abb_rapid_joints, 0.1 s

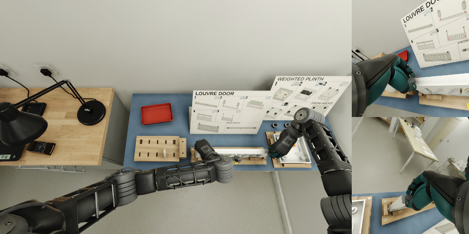R joints 49 37 -58 46 79 -104 -157, 482 -410 972, 1 0 -100, -94 35 0, 16, tips 14 31 124, 24 62 125, 6 62 125, -10 43 56. L joints 18 -6 -66 82 -22 -105 102, 389 -74 970, 0 0 -100, -74 -67 0, 17, tips 16 -30 125, 24 -61 126, 7 -62 126, -10 -43 57. Torso joints 592. Base. Head 16 67. Camera 216 16 1732, 38 10 -92, 27 -96 0
T_ROB_R: MoveAbsJ [48.5,37.4,-58.3,45.5,78.9,-104.4,-156.8], vmax, fine, tool0;
T_ROB_R: g_MoveTo 15.7;
T_ROB_R: Set_thumb [14.2,31.5,123.9];
T_ROB_R: Set_index [23.7,62.0,124.6];
T_ROB_R: Set_middle [5.8,62.4,124.6];
T_ROB_R: Set_ring [-10.0,42.7,55.9];
T_ROB_L: MoveAbsJ [18.1,-6.0,-65.6,81.9,-22.3,-104.8,101.7], vmax, fine, tool0;
T_ROB_L: g_MoveTo 16.6;
T_ROB_L: Set_thumb [15.6,-29.8,124.7];
T_ROB_L: Set_index [23.8,-61.2,125.9];
T_ROB_L: Set_middle [6.7,-61.8,125.5];
T_ROB_L: Set_ring [-10.0,-43.0,57.4];
Set_torso [592.3];
Set_base [0.0,0.0,0.0];
Set_head [15.6,67.0];

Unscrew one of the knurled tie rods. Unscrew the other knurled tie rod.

T_ROB_R: MoveAbsJ [44.1,42.0,-49.7,50.6,86.3,-101.1,-137.4], vmax, fine, tool0;
T_ROB_R: g_MoveTo 23.4;
T_ROB_R: Set_thumb [14.2,26.5,123.9];
T_ROB_R: Set_index [23.7,67.0,124.6];
T_ROB_R: Set_middle [5.8,67.4,124.6];
T_ROB_R: Set_ring [-9.9,41.9,56.5];
T_ROB_L: MoveAbsJ [20.4,2.8,-70.0,93.3,-17.1,-97.0,86.5], vmax, fine, tool0;
T_ROB_L: g_MoveTo 24.5;
T_ROB_L: Set_thumb [15.6,-24.8,124.7];
T_ROB_L: Set_index [23.8,-66.2,125.9];
T_ROB_L: Set_middle [6.7,-66.8,125.5];
T_ROB_L: Set_ring [-10.0,-42.6,57.3];
Set_base [0.0,0.1,0.0];
